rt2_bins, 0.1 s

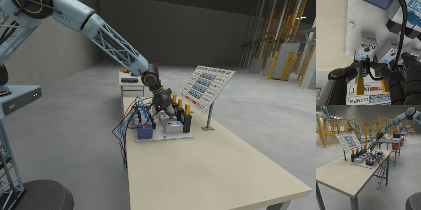R 948 -97 988, 50 25 -83, -30 95 11, 6, tips 0 -16 175, 30 96 176, 0 13 178, -30 95 176. Base. Camera 681 -839 1309, 24 92 -32, 97 -23 5

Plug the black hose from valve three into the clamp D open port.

0 128 128 128 128 128 128 255 128 128 128 128 128 128 128 128 128 128 128 128 128 128 128
